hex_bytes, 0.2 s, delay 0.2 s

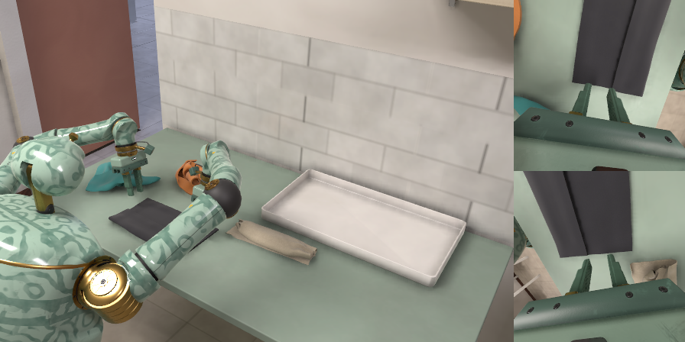R -130 912 1266, -15 97 -21, 54 25 80, 30. L -370 910 1433, 15 96 -24, -56 -12 -82, 30. Base. Camera 972, 1 50 87, 100 -2 0

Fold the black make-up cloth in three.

7FF89B8326EA80C7FEBA183575884C8916B0813B3A800800800
